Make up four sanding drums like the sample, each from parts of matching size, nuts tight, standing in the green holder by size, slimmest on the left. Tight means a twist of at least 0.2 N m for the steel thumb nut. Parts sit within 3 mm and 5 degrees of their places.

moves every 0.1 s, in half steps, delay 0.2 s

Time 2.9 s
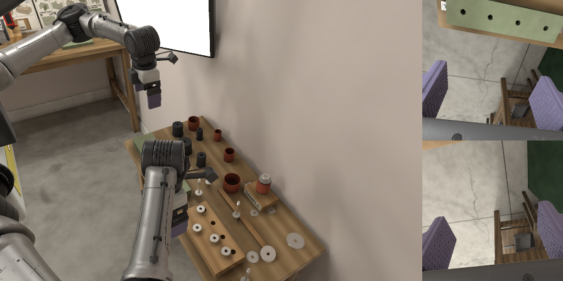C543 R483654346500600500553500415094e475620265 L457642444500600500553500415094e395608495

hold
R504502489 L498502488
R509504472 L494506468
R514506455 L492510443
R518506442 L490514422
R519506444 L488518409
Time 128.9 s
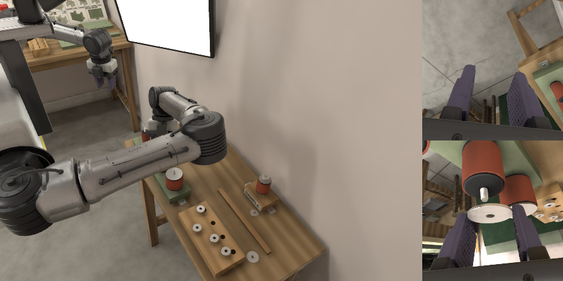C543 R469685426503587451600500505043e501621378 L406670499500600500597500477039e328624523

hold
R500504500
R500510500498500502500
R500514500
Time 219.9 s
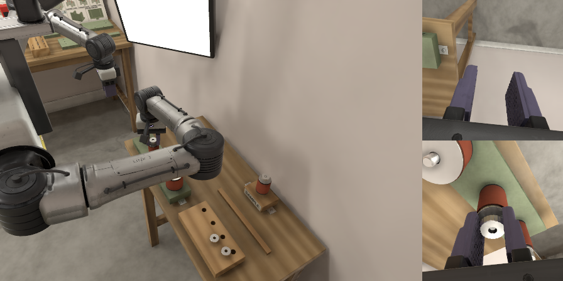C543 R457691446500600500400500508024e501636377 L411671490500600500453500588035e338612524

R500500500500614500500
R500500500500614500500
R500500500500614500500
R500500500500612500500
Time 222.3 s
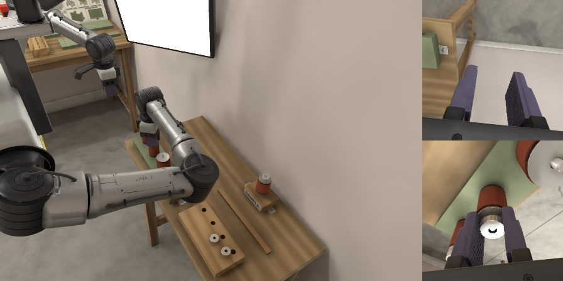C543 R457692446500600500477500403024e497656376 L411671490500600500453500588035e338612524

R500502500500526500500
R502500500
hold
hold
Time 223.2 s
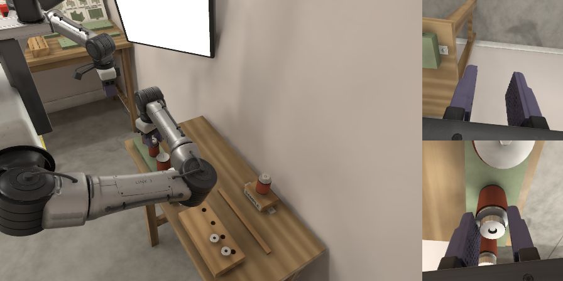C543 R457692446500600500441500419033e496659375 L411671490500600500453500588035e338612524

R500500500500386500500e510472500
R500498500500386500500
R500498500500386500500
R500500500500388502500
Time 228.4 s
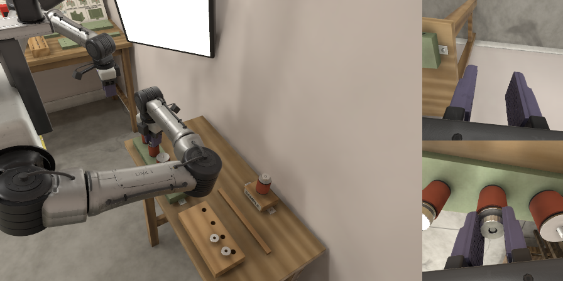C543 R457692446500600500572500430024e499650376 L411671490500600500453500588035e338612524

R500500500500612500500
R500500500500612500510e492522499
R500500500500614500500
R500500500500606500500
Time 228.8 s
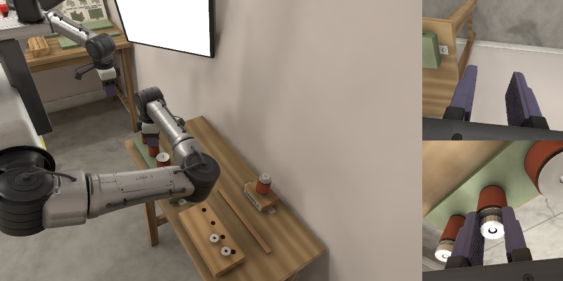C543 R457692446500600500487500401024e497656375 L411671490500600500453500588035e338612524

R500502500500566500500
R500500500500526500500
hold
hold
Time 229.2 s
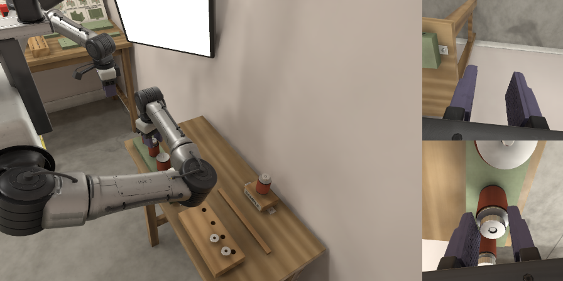C543 R457692446500600500434500425034e496660375 L411671490500600500453500588035e338612524

hold
hold
R500502500500454500500e506486501
R500500500500408500500
R500498500500388500500
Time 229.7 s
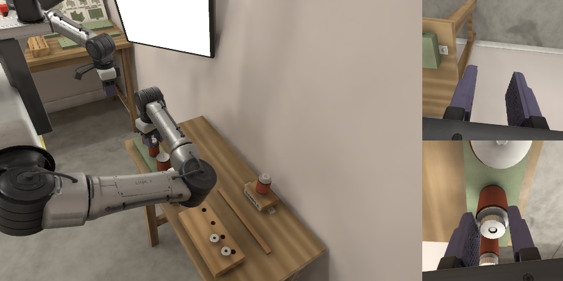C543 R457692446500600500432500427034e496660375 L411671490500600500453500588035e338612524

R500500500500386500500
R500500500500386500500e510470500
R500500500500388500500
R500498500500386500500
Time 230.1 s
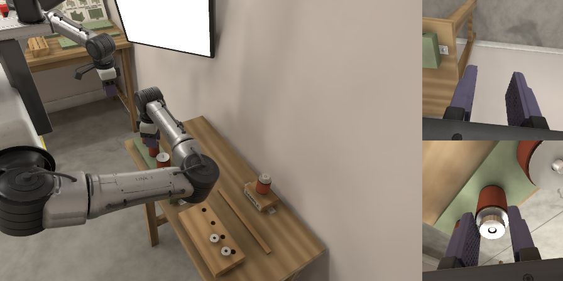C543 R457692446500600500499500400034e498655376 L412671490500600500453500588035e338612524

R500500500500386500500
R500500500500388500500
R500500500498388500500
R500500500498386500500e505476503
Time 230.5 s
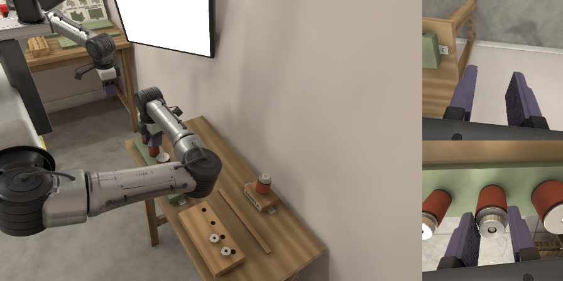C543 R457692446500600500573500432034e499650376 L411671490500600500453500588035e338612524

R500500500500386500500
R500500500500386500500
R500500500500388500500
R498500500500386500500
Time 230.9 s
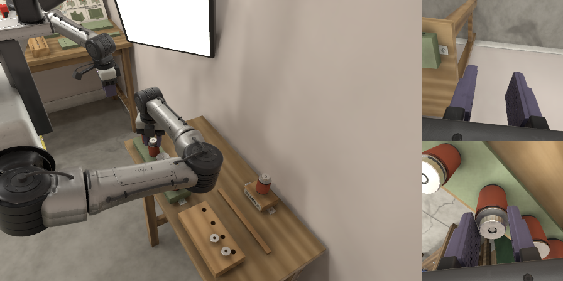C543 R457692446500600500600500508034e500645376 L411671490500600500453500588035e338613524

R500498500500386500500e502480502
R500498500500388500500
R500500500500386500500
R500502500500386500500
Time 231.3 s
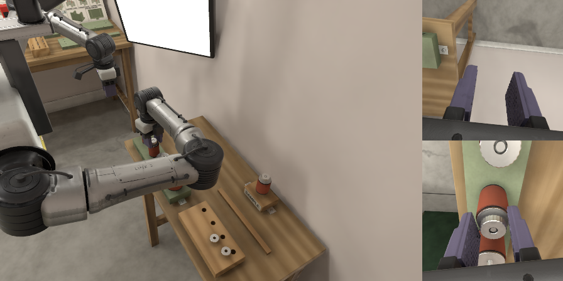C543 R457692446500600500562500579034e501642377 L411671490500600500453500588035e338612524

R500500500500386500500
R500500500500388500500e502480502
R500500500500388500500
R500500500500386500500
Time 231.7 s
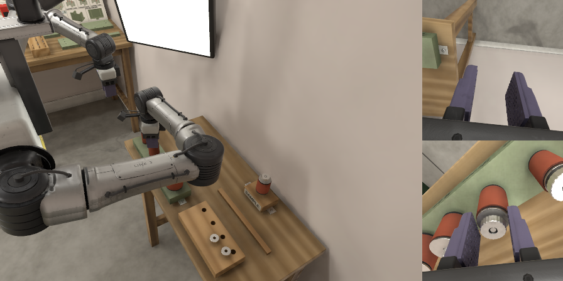C543 R457692446500600500483500599034e501639377 L411671490500600500453500588035e338612524

R500498500500386500500
R500498500500388500500
R500500500500388500500
R500500500500386500500
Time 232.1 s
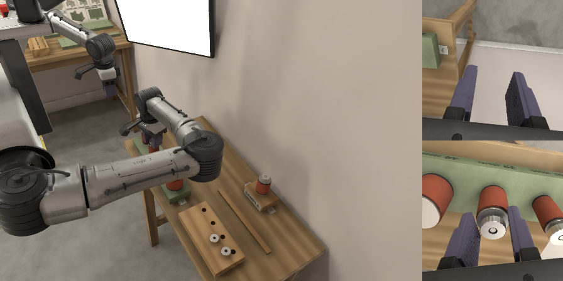C543 R457692446500600500416500554034e501636378 L411671490500600500453500588035e338612524

R500500500500392500482e500486502
R500500500500428500500
R500500500500470500500
R500500500500496500500
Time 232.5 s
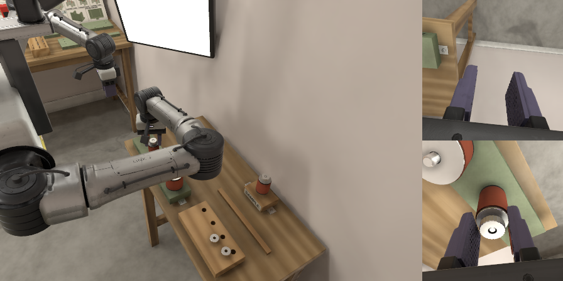C543 R457692446500600500403500476034e501634378 L411671490500600500453500588035e338612524

R500500500500512500500
R500500500500550500500
R500500500500588500500
R500500500500608500500
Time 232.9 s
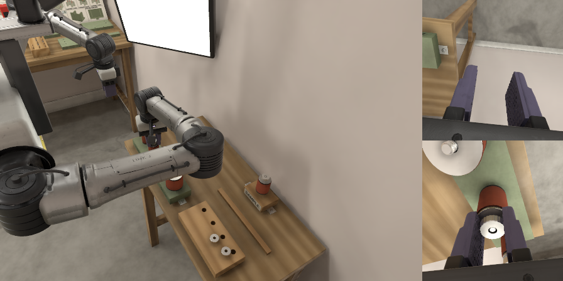C543 R457692446500600500406500467024e501634378 L411671490500600500453500588035e338612524

R500500500500610500500e500504500
R500500500500610500500
R500500500500610500500
R500500500500612500500
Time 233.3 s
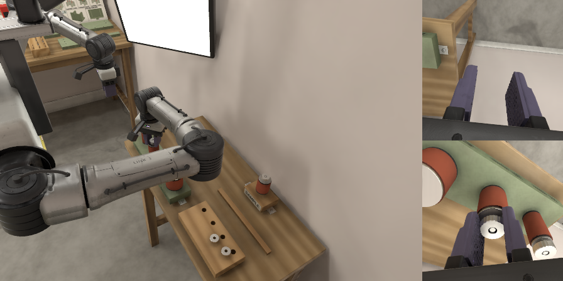C543 R457692446500600500411500546024e501636378 L411671490500600500453500588035e338613524

R500500500500612500500
R500500500500612500500
R500500500500610500500e500508498
R502500500500610500500
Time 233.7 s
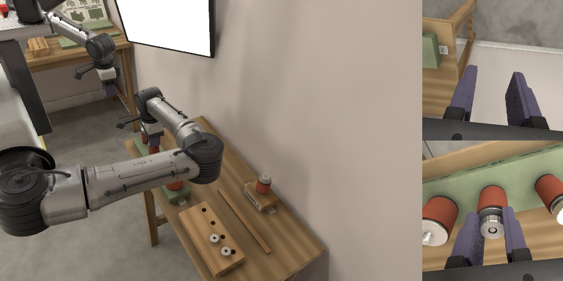C543 R457692446500600500463500593024e501638377 L411671490500600500453500588035e338613524

R502500500500610500500
R500500500500612500500
R500500500500612500500
R500500500500610500500e500508498
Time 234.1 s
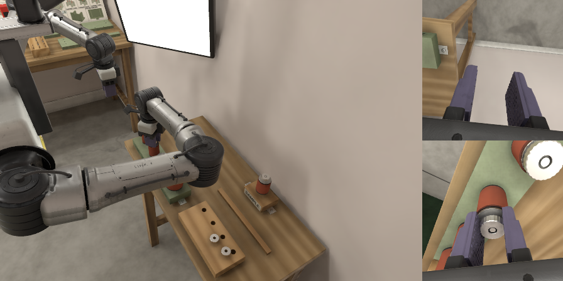C543 R457692446500600500541500591024e501641377 L411671490500600500453500588035e338612524

R500500500500610500500
R500500500500612500500
R500500500500610500500
R500500500500610500500
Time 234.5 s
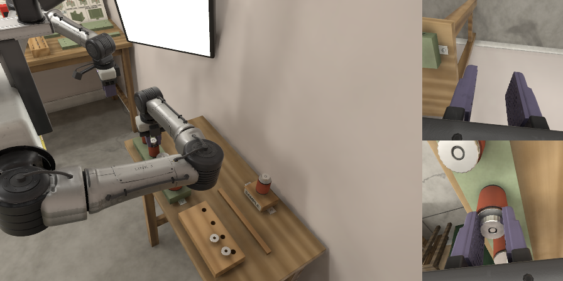C543 R457692446500600500597500523024e500645376 L411671490500600500453500588035e338612524

R500500500500610500500
R500500498500612500500e497516496
R500500498500612500500
R500500500500612502500
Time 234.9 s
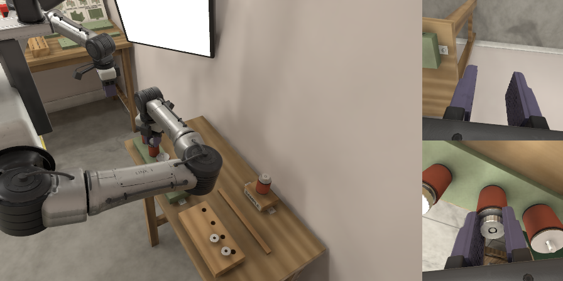C543 R457692446500600500589500454024e499648376 L411671490500600500453500588035e338612524

R500500500500604500500
R500500500500566500500
R500500500500526500500
hold
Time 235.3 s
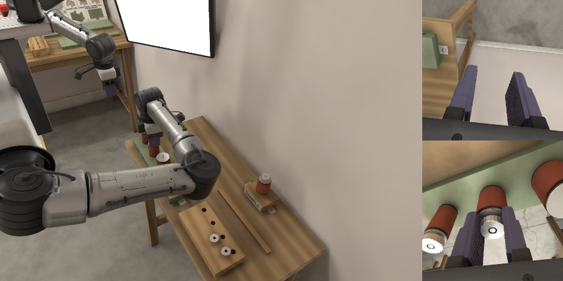C543 R457692446500600500524500403024e498653376 L411671490500600500453500588035e338612524

hold
R500500500500472500500
R500500500500446500511e506482501
R500500500500456500500
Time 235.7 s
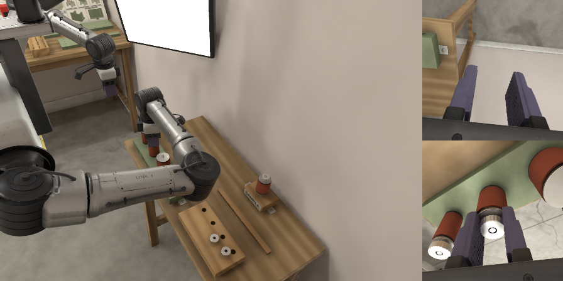C543 R457692446500600500522500402024e498653376 L411671490500600500453500588035e338612524

hold
hold
R500500500500500500500
hold
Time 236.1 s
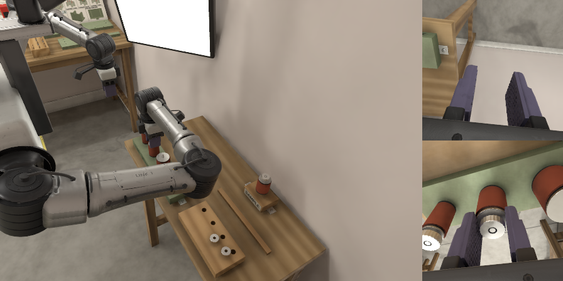C543 R457692446500600500545500411034e499651376 L412671490500600500453500588035e338612524

R500496500
R500474498500496500500
R503448495500490500500
R513428483500480500500
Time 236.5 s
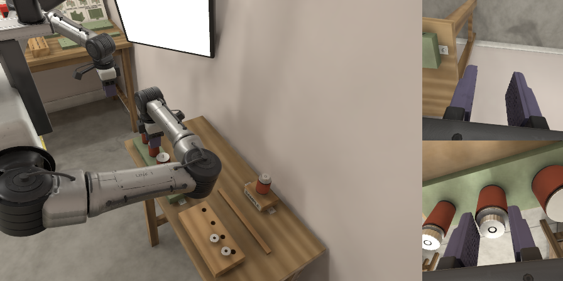C543 R457691446500600500546500411035e499651376 L411671490500600500453500588035e338612524

R522420466500470500500
R537432443500464500500
R550454426500462500505
R556478415498464500500
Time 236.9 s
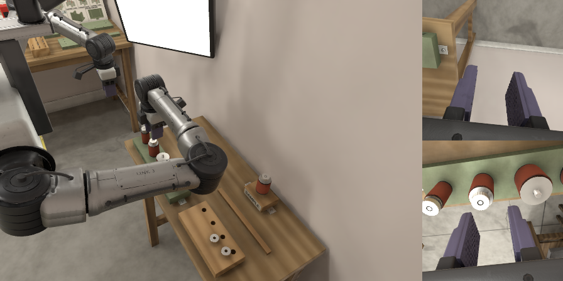C543 R461676441500600501560500420035e502643373 L411671490500600500453500588035e338613524

R558496413498464500500
R560510412498462500500
R560518412500462500500
R558524413500464500500
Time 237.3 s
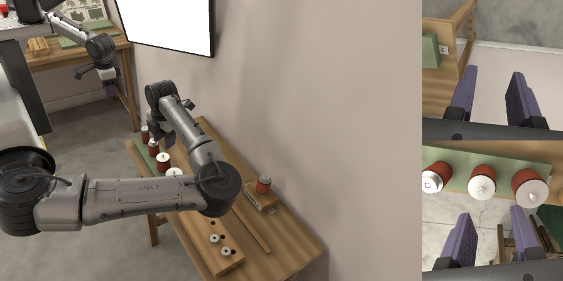C543 R472672423500600500579500439040e509640355 L411671490500600500453500588035e338613524

R558526413500464500500e503500388
R556526413498462500500
R556526415498462500500
R558528415498462500500
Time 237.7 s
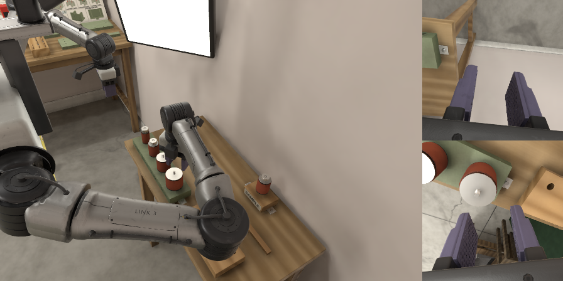C543 R485677405500600501593500463040e511641331 L411671490500600500453500588035e338612524

R558528413500462500500
R558528413500464500500
R556530415500464498500
R557534417500462498500
